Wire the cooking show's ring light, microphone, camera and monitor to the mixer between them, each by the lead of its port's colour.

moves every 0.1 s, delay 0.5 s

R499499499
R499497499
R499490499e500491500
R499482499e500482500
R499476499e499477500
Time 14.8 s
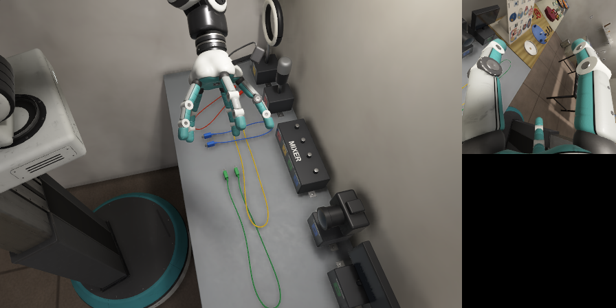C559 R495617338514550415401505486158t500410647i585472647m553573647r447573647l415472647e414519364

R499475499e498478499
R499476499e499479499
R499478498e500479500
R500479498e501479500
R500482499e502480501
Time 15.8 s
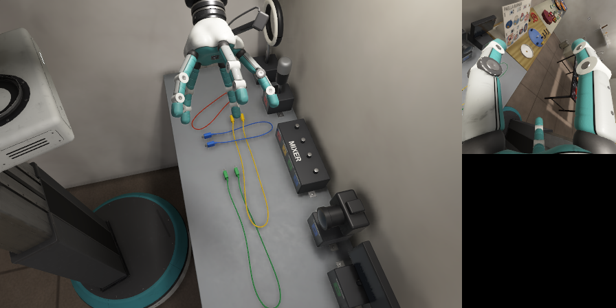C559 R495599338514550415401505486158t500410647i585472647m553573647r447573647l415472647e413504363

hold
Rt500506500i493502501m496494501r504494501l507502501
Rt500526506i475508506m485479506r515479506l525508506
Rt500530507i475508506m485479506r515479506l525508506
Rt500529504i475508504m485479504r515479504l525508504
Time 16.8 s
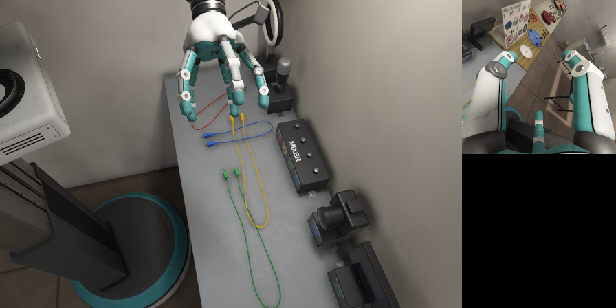C559 R495598338514550414401505486118t500435653i565479652m540555652r460555652l435479652e414500364

Ri493502496m495494496r514481491l507502496
Ri494502497m496495497r513482489l505502497
Rm498497498r513483487
Rr512484486
Rr511485485
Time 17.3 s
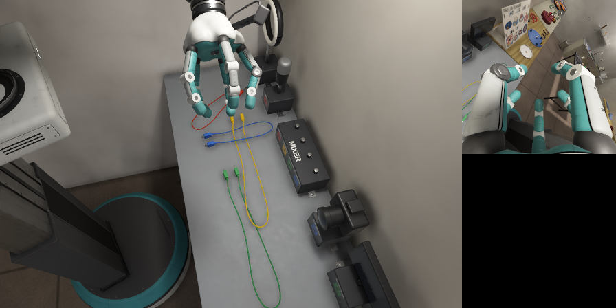C559 R495598338514550414401505486063t500457649i544486650m526535650r482526649l459487650e414500364

R498499498r510486483
R498498497r509488482
Rr508489481
Rr505492484
Rr503496487
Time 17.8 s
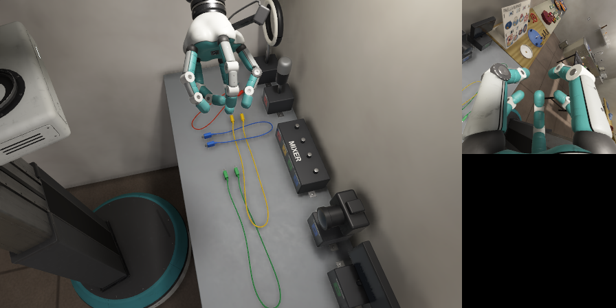C559 R495598338514550414401505486035t500461647i537488647m522530647r501500632l465489647e414500364

Rr501498490
Rt500519501i490503502m499498500r500500491l512504500
Rt500521500r500500492
Rt500529491i490503502r500501493
Rt500532484i490503501
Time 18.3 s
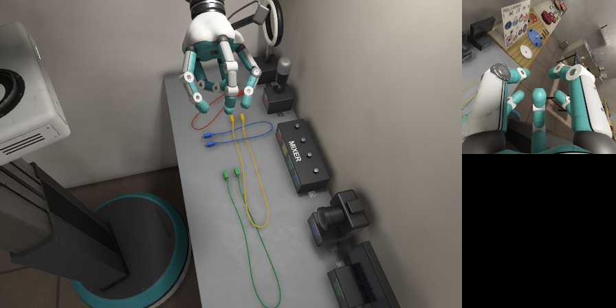C559 R495598337514550415401505486048t500461647i537488647m522530647r512483607l465489647e414500364

Rt500531481i490503501
Rt500526482i490503500
Rt500516487i488504499
Ri487505496
hold
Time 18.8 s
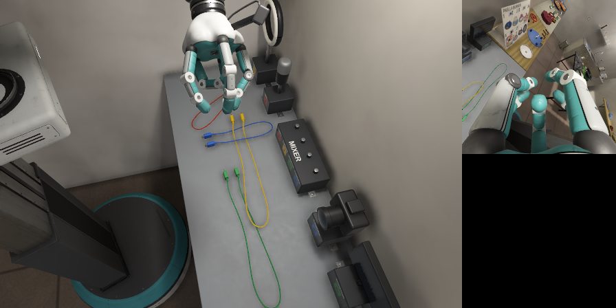C559 R495598337514550414401505486030t500487643i528491649m521528647r513483595l475492647e414500364

Rr499499501
hold
hold
Ri499500500
B501497498
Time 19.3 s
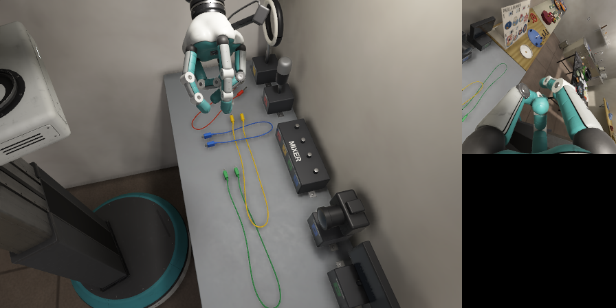C559 R495598337514550414401505486028t500511629i512496648m521528647r513484592l477493647e414500364

B506489491
R500500498 B512477482
B517466472
B521456465
B524449459
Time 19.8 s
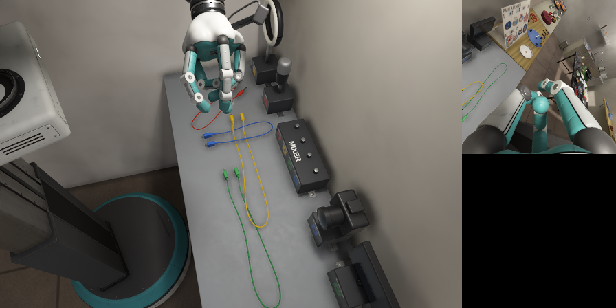C559 R495598337514550414401505486031t500515625i508498646m521528647r513485594l477493647e414500364

B526444456
B527443454
B526445455
B524450459
B520457465
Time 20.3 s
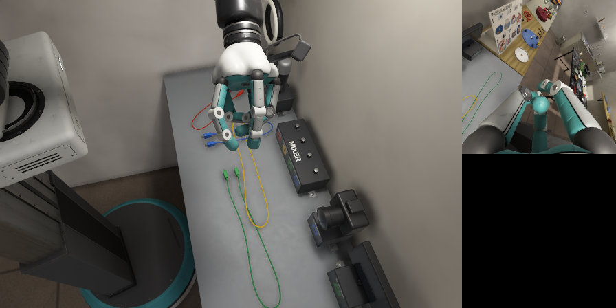C559 R509598315506550414400505496031t500516625i508498646m521528647r513485594l477493647e428500351

B516466472
B511477481
B506489490
hold
hold
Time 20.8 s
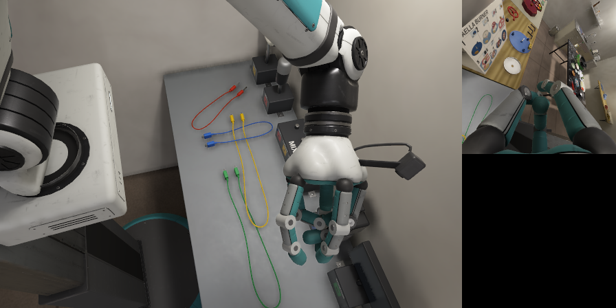C559 R529598272492550414401505512031t500515626i508498646m521528647r513484593l477493647e454500321

hold
hold
hold
hold
hold
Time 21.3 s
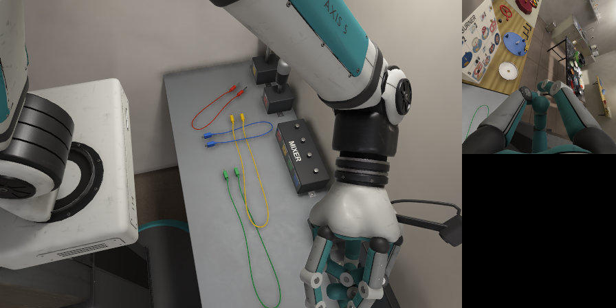C559 R532598260488550414402505517031t500516625i508498646m521528647r513485594l477493647e462500309

hold
hold
hold
hold
R499501499
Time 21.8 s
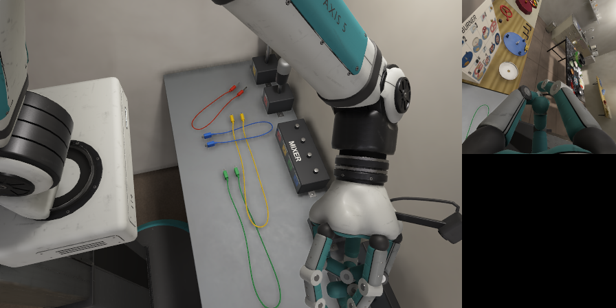C559 R533598260488550414402505517031t500515625i508498646m521528647r513484594l477493647e463500309

R499503500501501498500
R499505501502501497500
R500507502502501496500
R500509503502502495500
R500511504503502494500
R500513504503503493500
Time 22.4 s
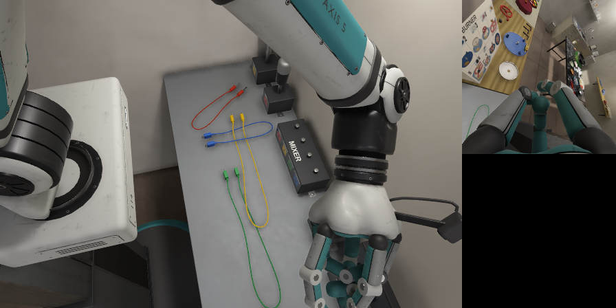C559 R533598260488550414402505517031t500515625i508498646m521528647r513484594l477493647e463500309

R500516505504504492500
R500518506505504492500
R500519507505505491500
R500520508505506490500
R500522509506506489500
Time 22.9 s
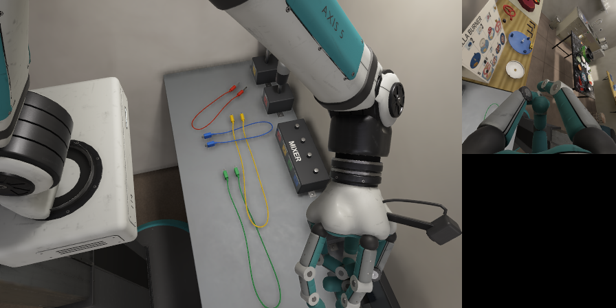C559 R533603262490555417403513521031t500516625i508498646m521528647r513484594l477493647e464500310

R500524511507507488500
R500526512508509487500
R499527513508510487500
R498528513508511487500
R498528515509512487500
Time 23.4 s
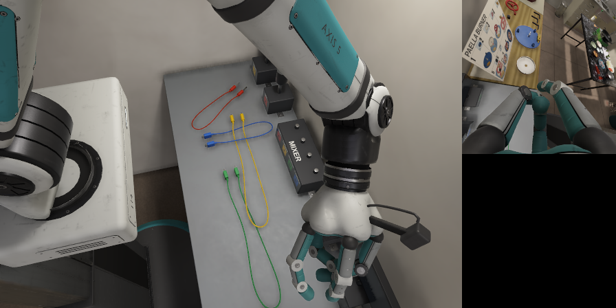C559 R534614266492563423409527531031t500515625i508498646m521528647r513484593l477493647e467502310

R498529516510513486500
R497529517510514486500
R497529519511516486500
R496530520511518486500
R495530521511519486500
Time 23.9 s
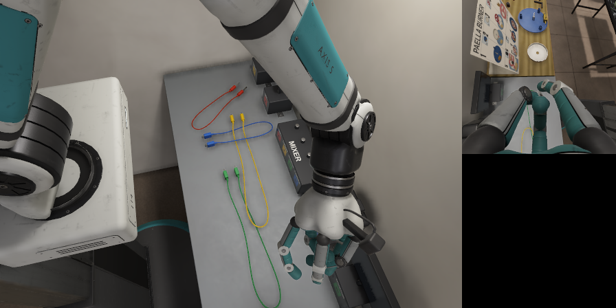C559 R534630274495574433425542551031t500516625i508498646m521528647r513484594l477493647e472504311

R495530521512520487500
R495529522512521487500
R494528522512523487500
R494527523513525488500
R493526523513526489500
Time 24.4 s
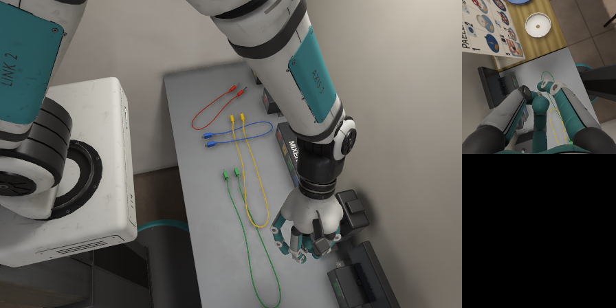C559 R533646285499586449457546578031t500515625i508498646m521528647r513484593l477493647e477508312

R493525523513527489500
R493525524513528490500
R494523523513528491500
R493522522514529491500
R493520522514531492500
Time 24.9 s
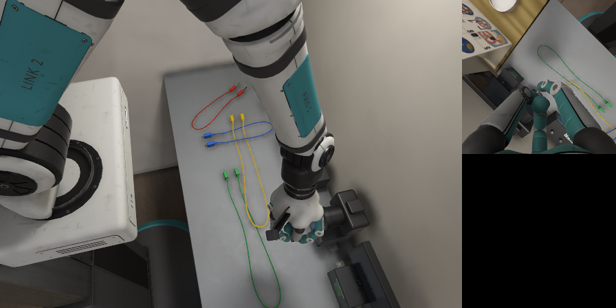C559 R531663299503595468505532595031t500516625i508498646m521528647r513484594l477493647e483512313

R494519521514531493500
R494518520514531494500
R493517519514532495500
R493515518514532496500
R494514516514532496500
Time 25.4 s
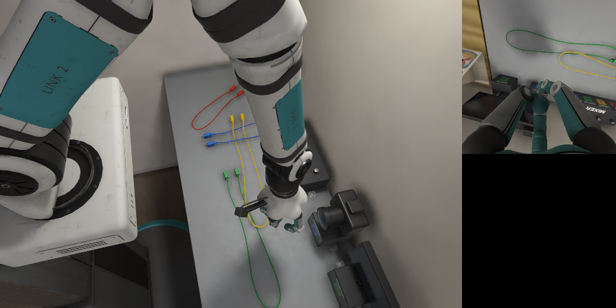C559 R528676312509599489557504582031t500515625i508498646m521528647r513484593l477493647e488517315

R494513515514532497500
R495512514515532498500
R496510512515532498500
R495509510514531498500
R496507509514531499500
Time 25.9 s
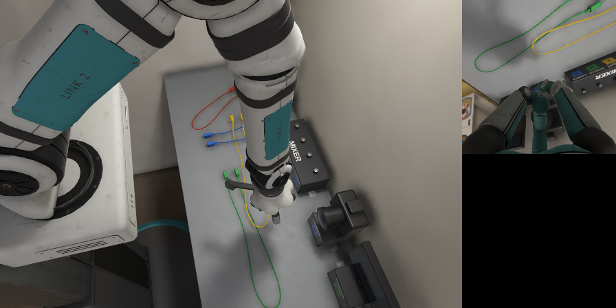C559 R526685324517598506592482533031t500516625i508498646m521528647r513484593l477493647e494523317

R497506508515530499500
R497506506515529499500
R497505504514529499500
R497504502514528500500
R497503501515527500500
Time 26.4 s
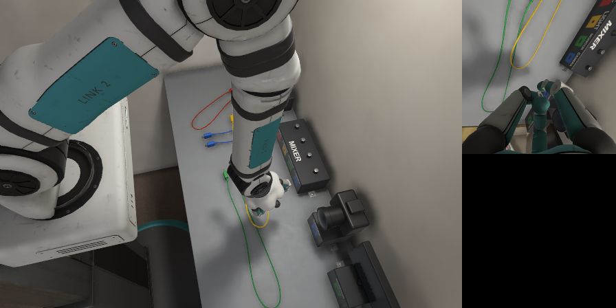C559 R525691331529594517593477470031t500516625i508498646m521528647r513484593l477493647e499530319

R497502500514526499500
R498501499514525499500
R497501498514524499500
R497500497513523499500
R497500497513521499500
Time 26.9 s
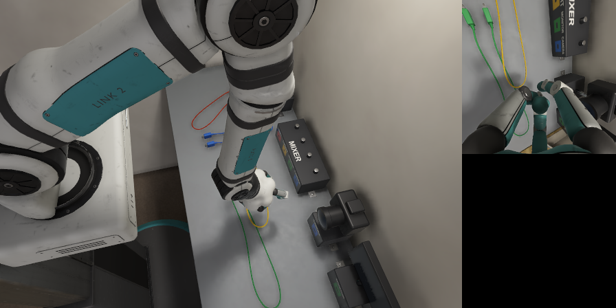C559 R524694335541588523562492422031t500516625i508498646m521528647r513484593l477493647e502536320

R498499497513520499500
R497499496512519499500
R497498495512518499500
R497498495511517499500
R498498494511515499500
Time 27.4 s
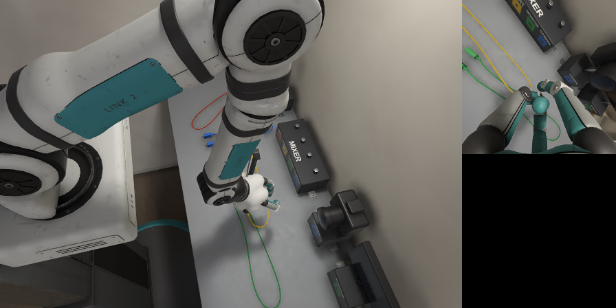C559 R523694334553581523521514403031t500516625i508498646m521528647r513484593l477493647e506542322

R498498495510514499500
R497498495509513499500
R497497495509512498500
R497497495508511498500
R497497495507510499500
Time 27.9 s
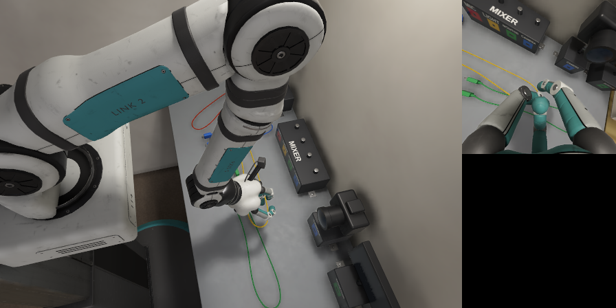C559 R523694332562575521489535407031t500515625i508498646m521528647r513484593l477493647e508547323

R498498496507508499500
R498498496506507499500
R498498496505506499500
R498498497504505499500
R499498497503504499500
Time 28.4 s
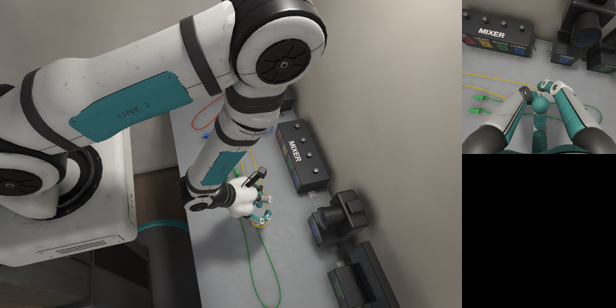C559 R522693330568571518470551419031t500516625i508498646m521528647r513484593l477493647e509551324

R499498498502503499500
hold
R499499499501501500500
hold
hold
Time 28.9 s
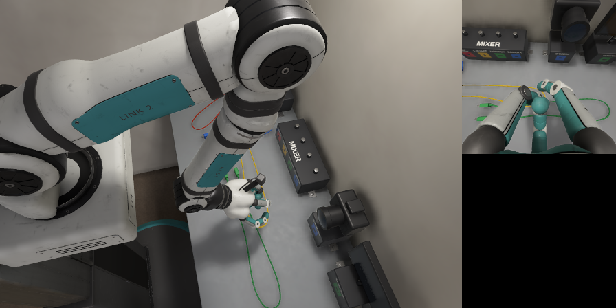C559 R521692328572568517461559429031t500515625i508498646m521528647r513484593l477493647e510554324

R495504501500492500500
R492507504500485500500
R491508504500482500500
R490508504500482500500
R490508504501482500500
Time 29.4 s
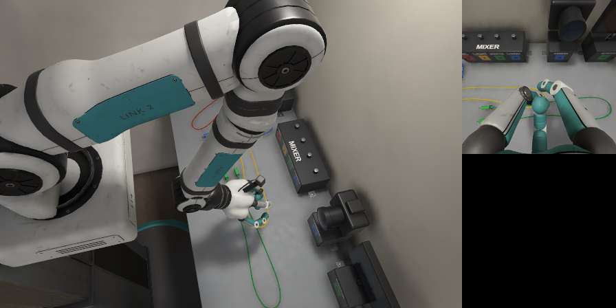C559 R521692328572567516460560431031t500516625i508498646m521528647r513484593l477493647e510554325

R491508505501481500500
R491509505500481500500
R491508505500482500500
R491508506501482500500
R491508506501482500500
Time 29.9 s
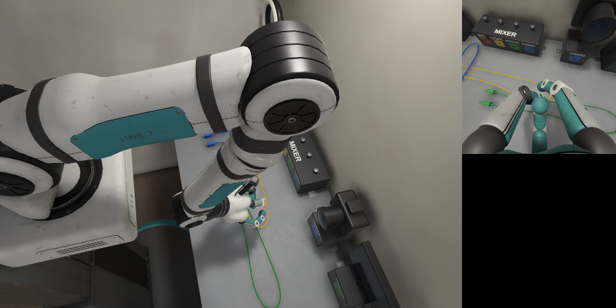C559 R517696331565567535480560422031t500515625i508498646m521528647r513484593l477493647e513558312

R491508505500482500500
R492508505500482500500
R492508506500482500500
R492508506500482500500
R491508506500482501500
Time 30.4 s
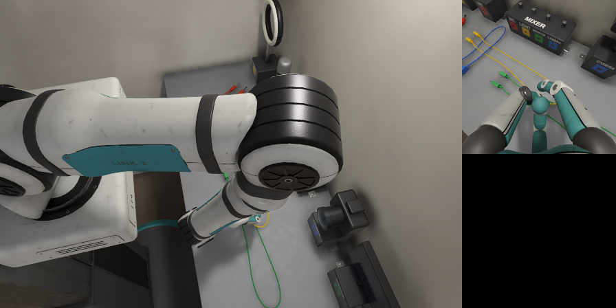C559 R512701335550567555508560420031t500516625i508498646m521528647r513484593l477493647e513562297

R491509506500482501500
R491509506500482500500
R492508506501482500500
R492507506501482500500
R492508507500482500500
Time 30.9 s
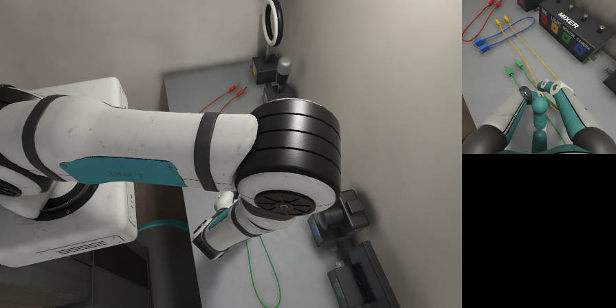C559 R507705339529567568534560427031t500516625i508498646m521528647r513484593l477493647e513564291

R492508507500482500500
R492508507500482500500
R491508506500482500500
R491508506500483500500
R495505504500490500500
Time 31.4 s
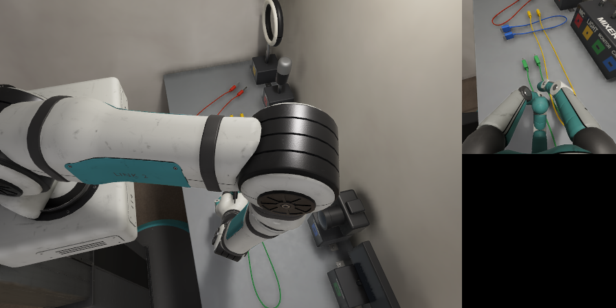C559 R503710343505566575556560443031t500516625i508498646m521528647r513484593l477493647e513568293

R498501501500496500500
hold
hold
hold
hold
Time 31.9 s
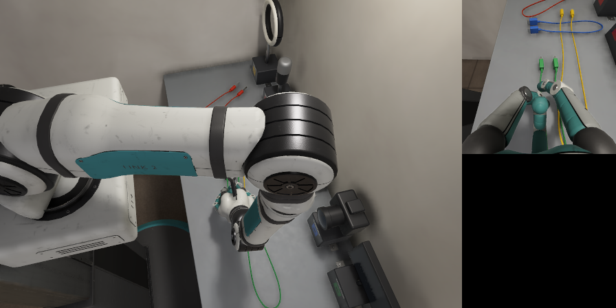C559 R498715346481566572571560463031t500516625i508498646m521528647r513484593l477493647e515571300

R500499501
hold
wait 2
R494501510
R489504521500499500500
R485508530499498500500
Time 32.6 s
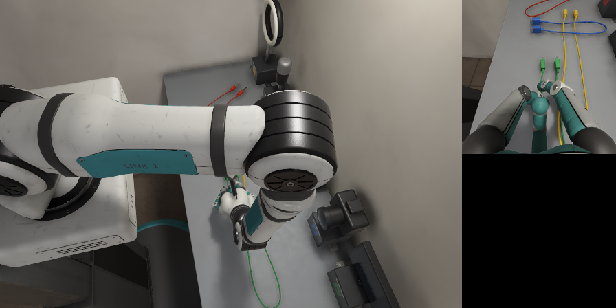C559 R498715346480566572571560464031t500515625i508498646m521528647r513484592l477493647e515572301

R483512533499498500500
R487517524500498500500
R493521512
R497518504
R499512501
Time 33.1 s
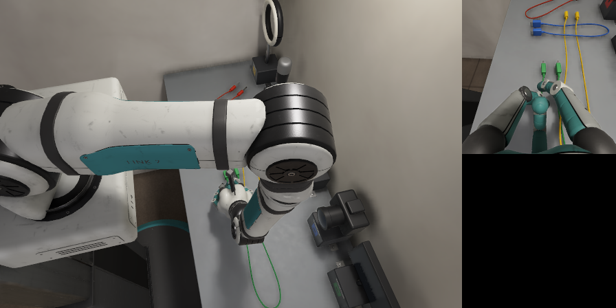C559 R496716351479567572572560465031t500516625i508498646m521528647r513484593l477493647e515573306

R502504501
R505499501
R507497501
R507497501
R507497502
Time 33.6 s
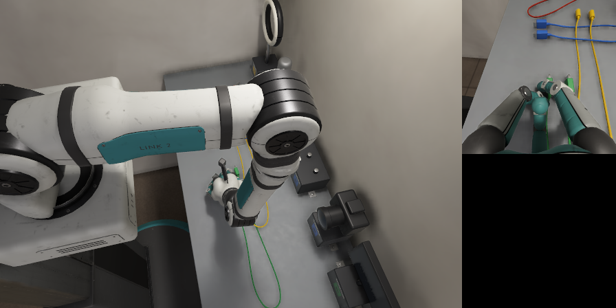C559 R491725362477567571572560467031t500516625i508498646m521528647r513484593l477493647e515582319

R507497502
R507498502
R507499503
R506501504
R505502505
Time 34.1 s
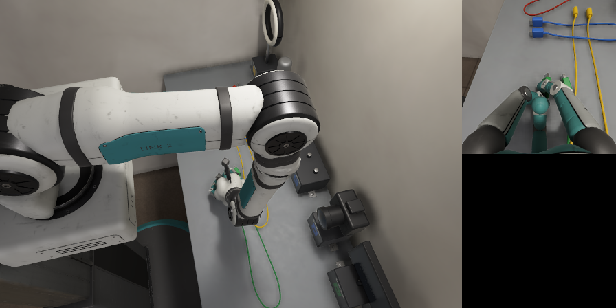C559 R494726363477567571572560466031t500516625i508498646m521528647r513484593l477493647e515582319

R503503505
R503502504
R501501502
Rm500502500
R499500499m499504500
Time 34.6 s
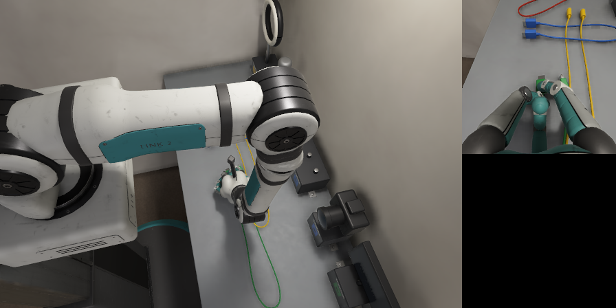C559 R498726365477567571572560466031t500516625i508498646m521528647r513484593l477493647e515582321

Rm499505501
Ri505498500m495498501l502500500
Ri510497501m491493502
Ri507498500
Ri502499500
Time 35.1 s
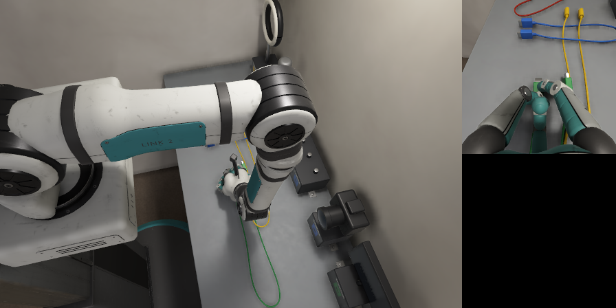C559 R499727367477567571573560466031t500516625i508498646m521527646r513484593l477493647e514583323

Ri498501500
Rm497500500
Ri498501500m496499500
Rm495497500
Rm494497500
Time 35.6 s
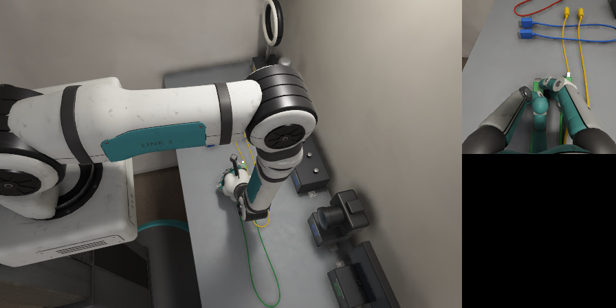C559 R499727367477567571573560466026t500516625i514495647m516521648r513484593l478493647e514583322

Rm495496500
Rm496497500
hold
hold
hold
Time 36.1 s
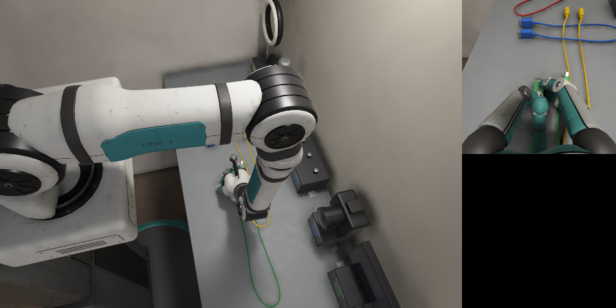C559 R499727367477567571572560466022t500515625i512496647m512517648r513484592l478493647e514583322

hold
R499499498
hold
hold
hold
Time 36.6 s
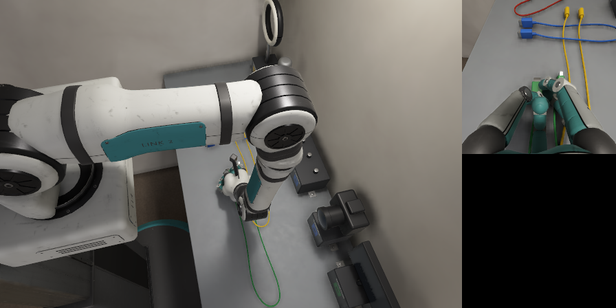C559 R499727367477567571572560466018t500516625i512496646m507513648r513484593l478493647e514583322

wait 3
Ri506498500m489483488l511504499
Rm488481486l521507488
Ri505498500m489481486
Rm488483485l520509487
Rm485485485l517509490
